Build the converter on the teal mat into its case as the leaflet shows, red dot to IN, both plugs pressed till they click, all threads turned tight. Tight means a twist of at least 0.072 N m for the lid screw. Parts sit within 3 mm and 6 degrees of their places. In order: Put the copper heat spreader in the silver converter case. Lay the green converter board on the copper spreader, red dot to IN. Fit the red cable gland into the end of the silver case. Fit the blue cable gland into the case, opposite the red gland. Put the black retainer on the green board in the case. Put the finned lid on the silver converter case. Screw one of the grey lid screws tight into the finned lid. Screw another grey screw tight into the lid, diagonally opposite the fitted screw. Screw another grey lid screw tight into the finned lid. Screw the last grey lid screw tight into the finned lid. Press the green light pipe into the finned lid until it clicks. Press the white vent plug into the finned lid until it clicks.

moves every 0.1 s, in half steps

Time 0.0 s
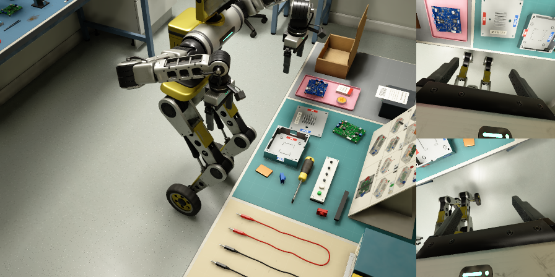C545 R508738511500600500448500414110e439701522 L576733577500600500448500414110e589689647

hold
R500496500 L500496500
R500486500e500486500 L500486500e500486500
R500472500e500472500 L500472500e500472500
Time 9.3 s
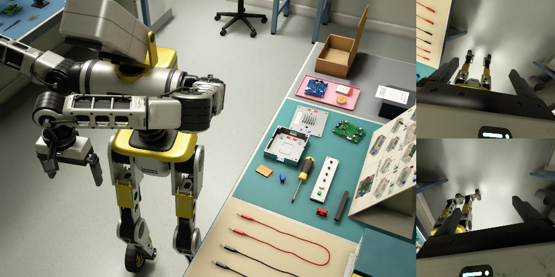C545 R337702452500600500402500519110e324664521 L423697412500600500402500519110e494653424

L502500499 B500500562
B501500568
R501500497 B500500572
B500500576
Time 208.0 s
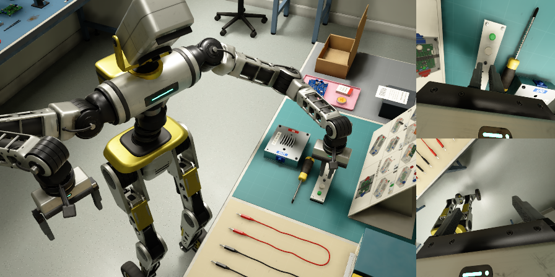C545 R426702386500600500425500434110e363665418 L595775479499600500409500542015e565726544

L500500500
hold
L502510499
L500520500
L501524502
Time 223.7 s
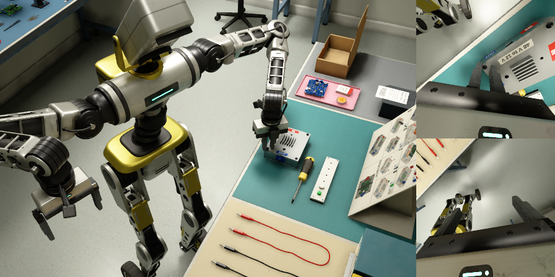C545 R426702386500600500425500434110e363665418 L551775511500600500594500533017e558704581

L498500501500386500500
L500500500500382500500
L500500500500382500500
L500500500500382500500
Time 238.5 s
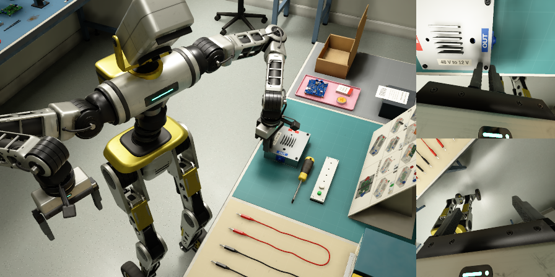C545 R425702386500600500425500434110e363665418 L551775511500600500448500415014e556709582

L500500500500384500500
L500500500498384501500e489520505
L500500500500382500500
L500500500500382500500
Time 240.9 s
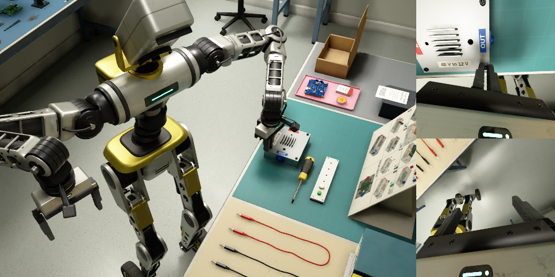C545 R425702386500600500425500434110e363665418 L551776511500600500426500433007e556709582

L501500502500616500500
L501500502502616499500
L501500502502618499500
L501500502500618500500
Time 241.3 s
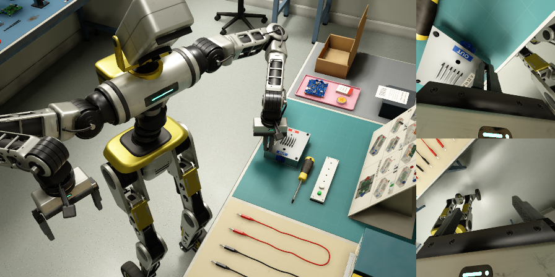C545 R425702386500600500425500434110e363665418 L551776511500600500401500513007e557707581

L501500502500618500500
L501500502501618497500
L501500502501618497500
L501500502502618499500
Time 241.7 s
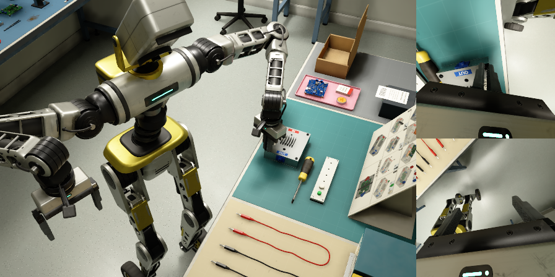C545 R425702386500600500425500434110e363665418 L550776511500600500447500585007e557706581

L501500502502618499500
L503500501500618500500
L503500501500618500500
L503500501500618500500
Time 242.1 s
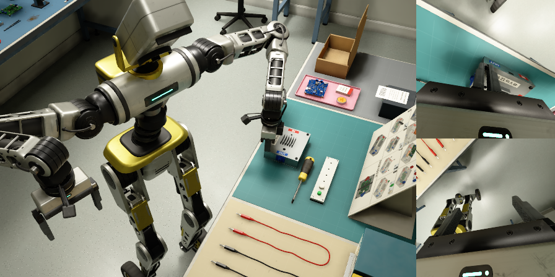C545 R425702386500600500425500434110e363665418 L550776511500600500532500595007e557705581

L503500501499618498500
L503500501499616498500
L503500501499618498500
L502500499502610499500
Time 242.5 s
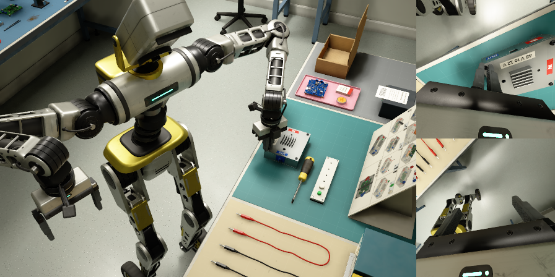C545 R425702386500600500425500434110e363665418 L551776511500600500593500537007e558704581

L502500499502568499500
L502500499500526500500
hold
hold
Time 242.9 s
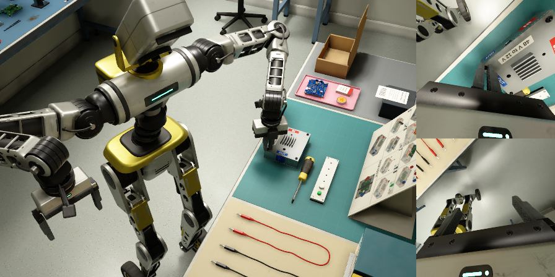C545 R425702386500600500425500434110e363665418 L551776511500600500599500517007e558704581

L502500499499498498510
L500500500499488498508
L500500500500448500500
L500500500500406500500
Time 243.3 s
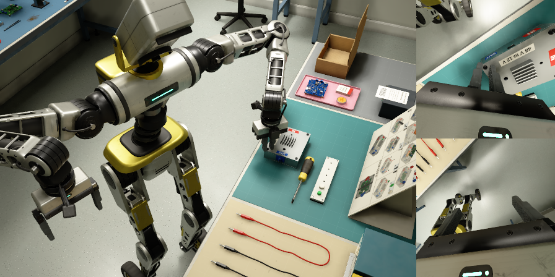C545 R426702386500600500425500434110e363665418 L551776511500600500591500542015e558704581

L500500500500386500500
L500500500498384501500
L500500500498382501500
L500500500500382500500
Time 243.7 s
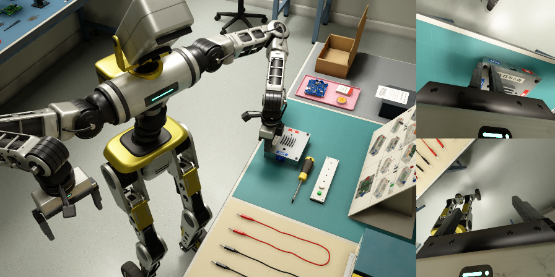C545 R425702386500600500425500434110e363665418 L551776511500600500537500593015e558704581

L500500500500382500500
L500502500500382500500
L498500501500382500500
L500500500500382500500
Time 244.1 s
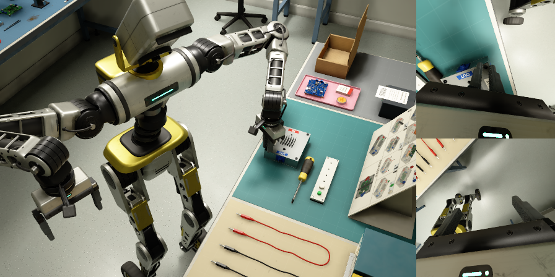C545 R426702386500600500425500434110e363665418 L551776511501600500443500582015e557705581

L500500500500382500500e496510502
L500500500498382501500
L500500500498382501500
L500500500500382500500
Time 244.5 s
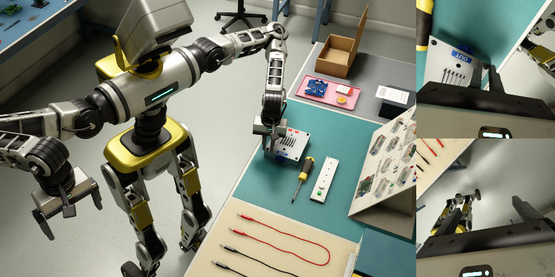C545 R425702386500600500425500434110e363665418 L551776511500600500402500519015e557706581

L500500500500382500500
L500500500500382500500
L500500500500382500500e495516503
L500500500500382500500
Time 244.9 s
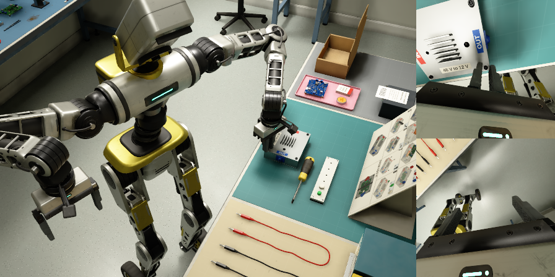C545 R425702386500600500425500434110e363665418 L551776511501600500423500436015e556708582

L500500500498382501500
L500500500498382501500
L500500500500382500500
L500500500500382500500e488528503
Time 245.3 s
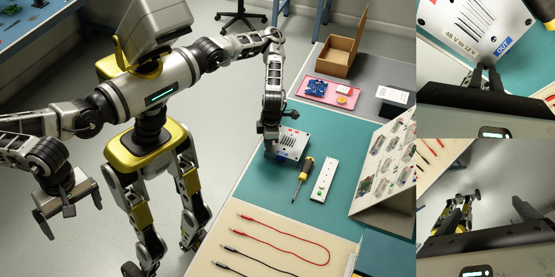C545 R425702386500600500425500434110e363665418 L551776511500600500511500401015e555711582

L500500500500382500500
L500500500500382500500
L500500500500382500500
L500500500500390500500
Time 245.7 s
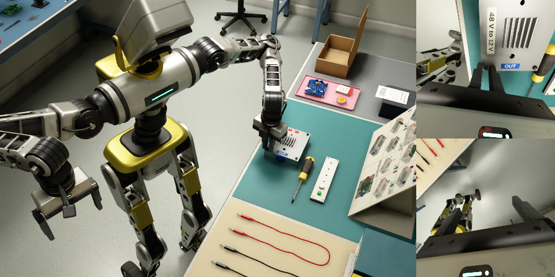C545 R426702386500600500425500434110e363665418 L551776511500600500583500445015e552718583

L500500500500432500500
L500502500499476498500
hold
L500500500500500500500
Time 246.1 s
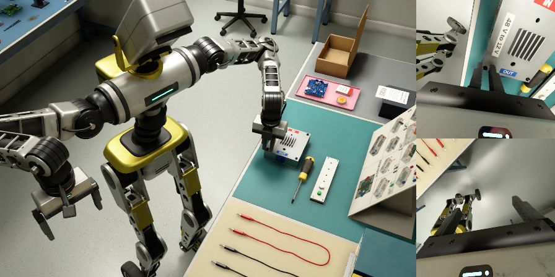C545 R425702386500600500425500434110e363665418 L551776511501600500593499463015e550721583

hold
L500500500500500500485
L500500500500502500500
L500500500500510500500
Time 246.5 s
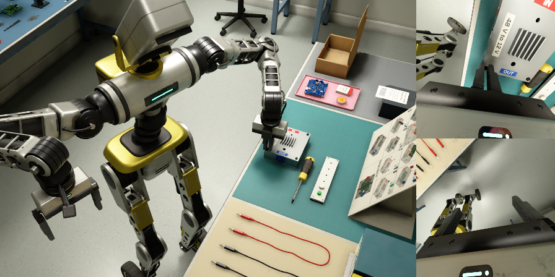C545 R425702386500600500425500434110e363665418 L551776511500600500592500462007e550721583

L500500500500550500500
L500500500500594500500
L500500500500614500500
L500500500500618500500
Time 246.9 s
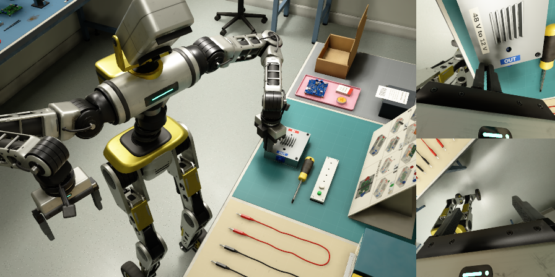C545 R426702386500600500425500434110e363665418 L551776511500600499548499412007e553715583

L500500500502618499500
L498500501502618499500
L498500501502618499500
L498500501501618502500
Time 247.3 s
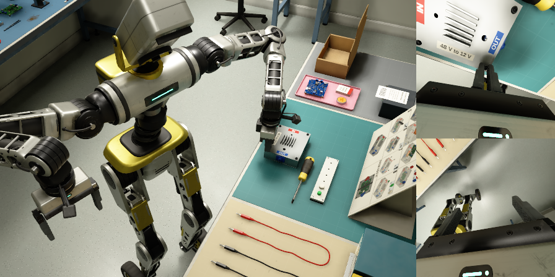C545 R426702386500600500425500434110e363665418 L551776511501600500463500407007e555710582

L498500501501618502500
L499500503502618499500
L499500503502618499500
L499500503502618499500
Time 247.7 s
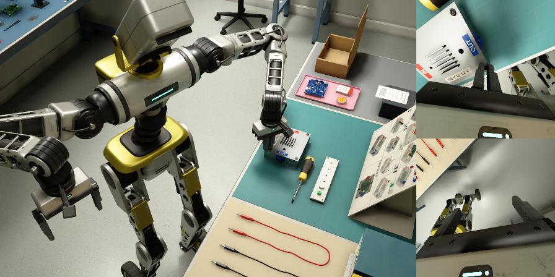C545 R426702386500600500425500434110e363665418 L551776510500600499409500459007e556707582

L499500503502618499500
L501500502502618499500
L501500502502618499500
L501500502502618499500
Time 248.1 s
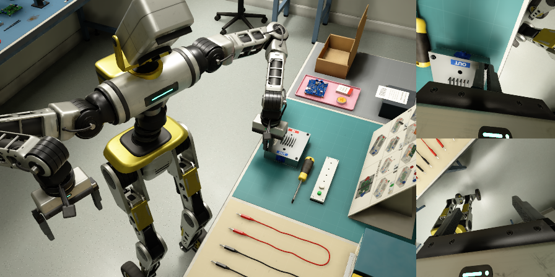C545 R425702386500600500425500434110e363665418 L551776511500600500416500554008e557706581

L501500502502620499500
L500500500500620500500
L500500500500618500500
L500500500500618500500
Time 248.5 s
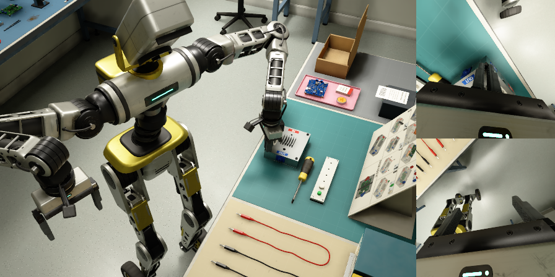C545 R425702386500600500425500434110e363665418 L551776511500600500488500599007e557705581

L498500501500618500500
L498500501500618500500
L501500502502620499500
L501500502502620499500
